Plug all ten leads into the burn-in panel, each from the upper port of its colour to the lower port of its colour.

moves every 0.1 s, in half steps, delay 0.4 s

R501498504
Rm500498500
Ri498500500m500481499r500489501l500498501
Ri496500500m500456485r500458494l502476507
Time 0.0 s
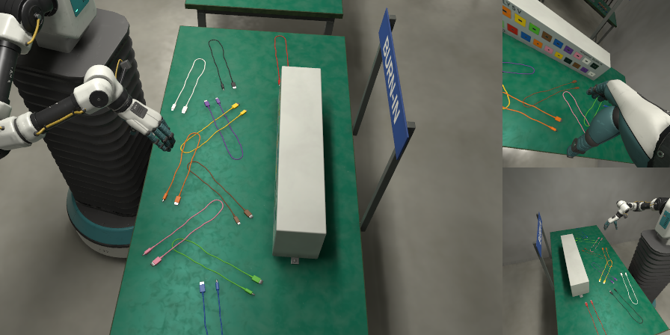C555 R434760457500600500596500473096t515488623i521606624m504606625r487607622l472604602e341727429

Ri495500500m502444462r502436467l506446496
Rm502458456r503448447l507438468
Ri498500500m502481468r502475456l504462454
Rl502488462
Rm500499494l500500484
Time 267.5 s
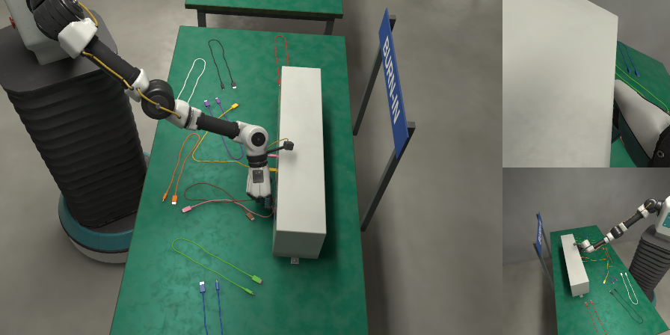C555 R522823444528596494490497401000t516538605i518559608m506546562r490544555l478543550e435752487

R492496501
R494496500
hold
hold
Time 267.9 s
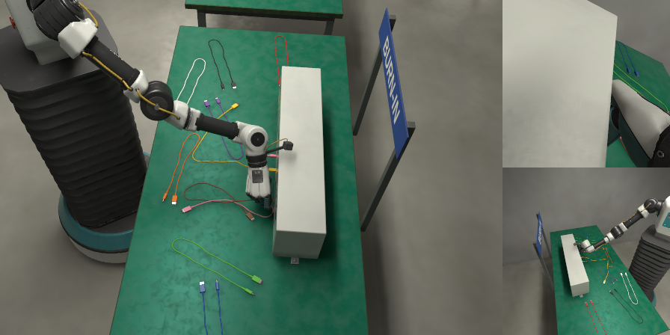C555 R521823444528596494490497401000t516538604i518559608m506546562r490543556l478542551e434753486

hold
R492494501500502500500t502511494i503487492
R486494503499502498500
R484498502499502492500
R485502501498500484500
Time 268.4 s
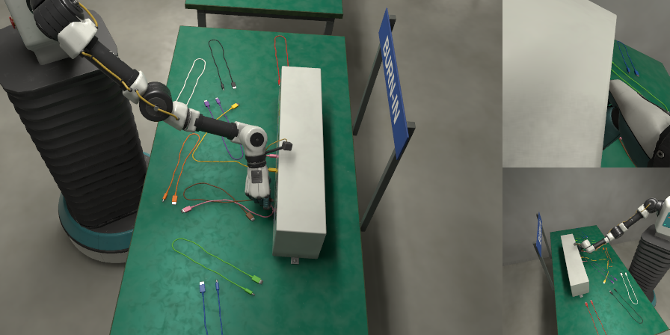C555 R521823444528596494490497401000t516538604i518559608m506546563r490543556l478542551e433753486

R489502500500500477500
R492502501499500475500
R494500502500500483500
hold
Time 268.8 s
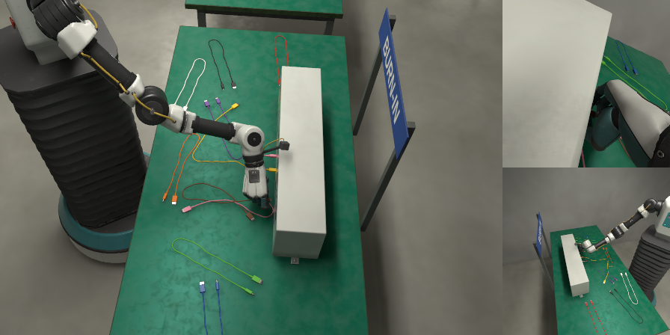C555 R519823444529595493489497401000t515538604i518559608m506546563r490543556l478542551e430756484

hold
hold
Rt501511495
hold
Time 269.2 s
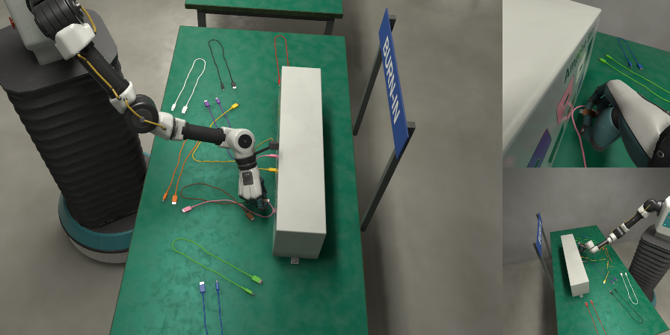C555 R518824444543590493488498401000t515538604i518559608m506546563r490543556l478542551e423760480

R500496500
hold
hold
hold
R477494485501498504500
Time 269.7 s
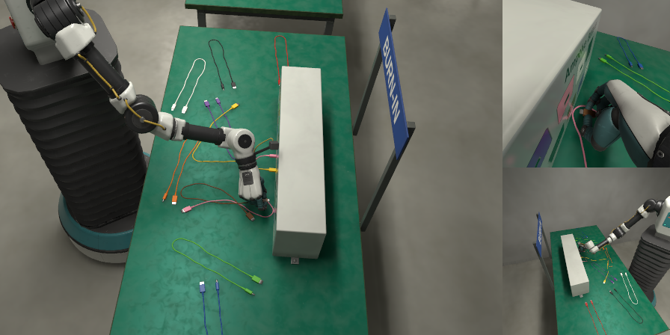C555 R519824444543590493488498401000t514538604i518558608m506546563r490543556l478542551e423760480

R456490467502494510500
R432490449504490518500t504512494i503486492
R421492442507490525500t504511495i503488493
R419502443506494532500t504512494i503486492
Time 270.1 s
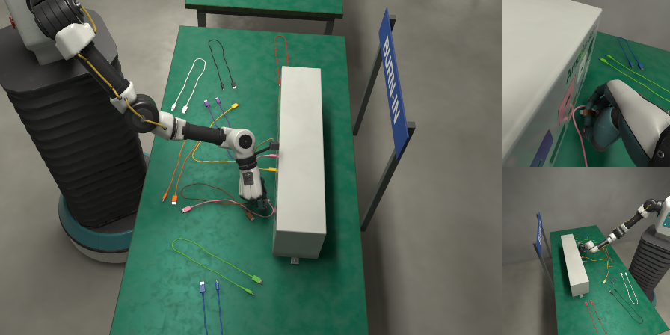C555 R519824444543590493488498401000t513538604i518558608m506546563r490543556l478542551e423760480

R425510449502498535500t504515492i502484490
R437514457501500532500i498487492
R451516465502500527500t505511494i501488493
R471520479500500517500
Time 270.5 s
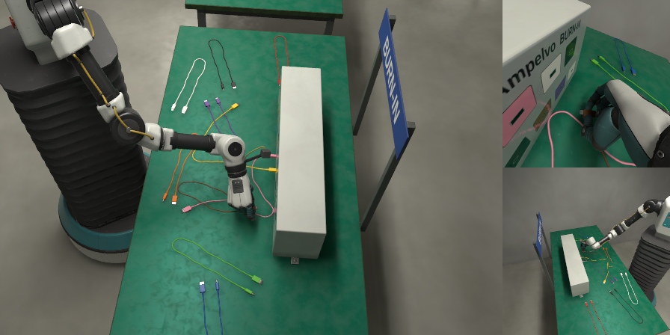C555 R509823436535593497493499400000t513538604i518558608m506546563r490543556l478542551e413759465

R488524490501500508500t505510495
R499526496i499489493
R502522499
R501514502
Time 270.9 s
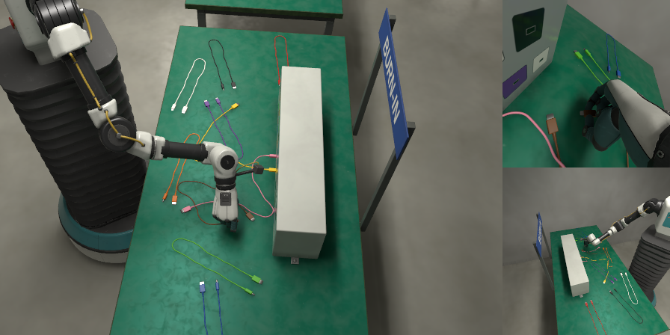C555 R493827425512599500495500400000t512539604i519558608m506546563r490543556l478542551e410756458

hold
Rt506512494i500488492
Rt506515492i500485490
Rt507517490i502483488
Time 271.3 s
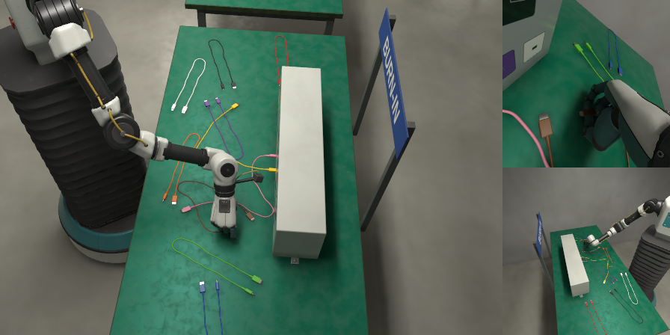C555 R492832423508600500495501400000t512539604i522558608m506546563r490543556l478542551e412757462

R498500501501500502500t506519488i504481487
Rt506520487i504480486
R499498503t503510495i502490495
Rt500500501i500500501
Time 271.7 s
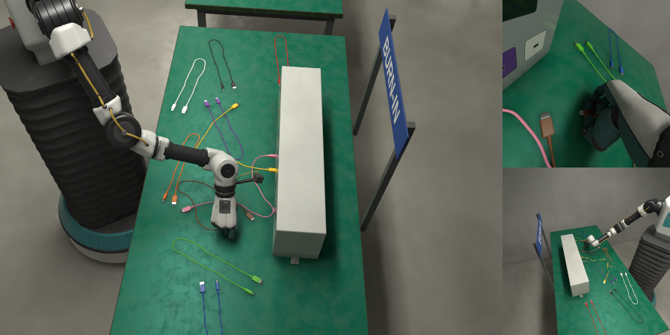C555 R492833423509600500495500400000t513538604i519558608m506546563r490543556l478542551e413758462

R499496503t501497500i500502500
R499492503t501496500i499505500
Rt501490501i498510500m500499503r500499502l500499502
Rt503488502i498510500m500499506r500499504l500499503
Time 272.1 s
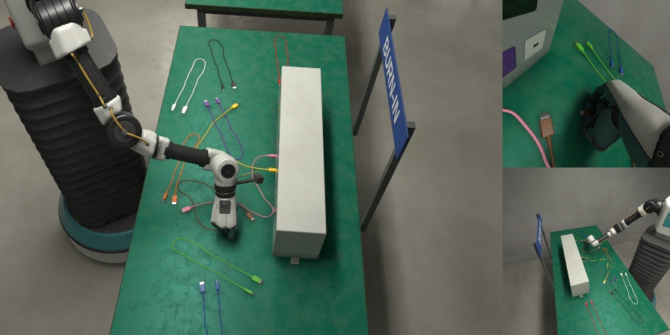C555 R492833423508600500495501400000t513539604i519558607m506546563r490543556l478542551e413758463

Rt503493502i498506500r500497505l501498506
Rt503498501i499501500m500500506r500499506l500500504
Ri500499500m500500505l500499502
R498494501498498501500m500499505r500500505l500499504
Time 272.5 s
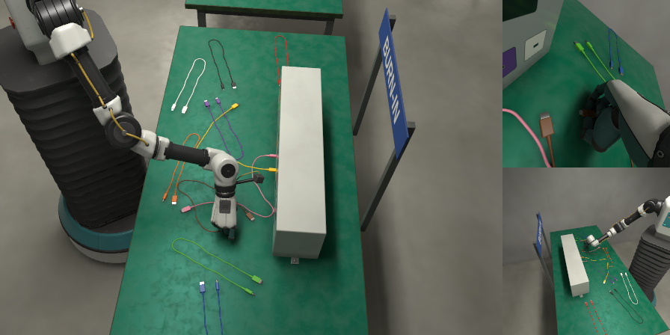C555 R492833423508600500495501400006t513533604i519563608m506545563r490543556l478541551e413758462

R497494499499490503500t501501500i500499500r500500502l500500502
R495496498500480504500t501500500r500500502l501500503
R494496496500470504500t501505498i501495498m500500499r500500499l501500500
R492496495498464507500t500500499i500499500m500500501r500500501l501499501
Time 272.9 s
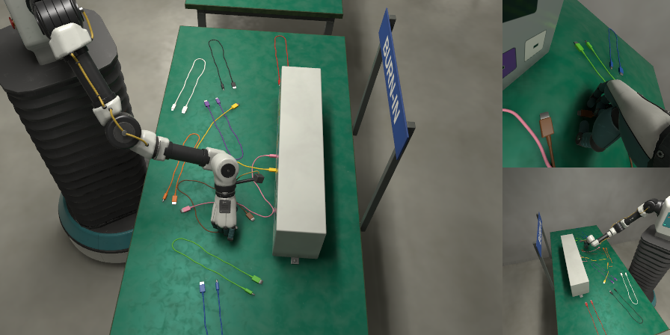C555 R492832423508600500495501400016t516526606i517569608m506544571r490541563l478540556e413757462

R492496495498462507500t500507498i501494498m500500499r500500499l500500499
R494498496500466506500t500499501i500500501m500500501r500500501l500500501
R497502497500476504500t501505499i501494498m500500499r500500499l500500499
R497506499499486503500t500497501i499502501m500500501r500500501l500500501
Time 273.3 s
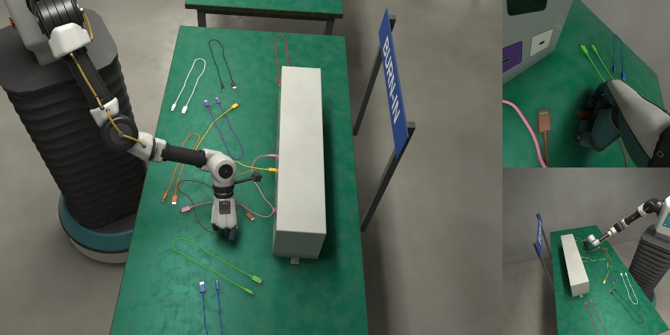C555 R491832423505600500507500400014t517527606i517567607m506543573r490541565l479539559e410757459

Rt500498501
Ri499504502
Rt500497501i499504502
R498502501t500497501i499504502
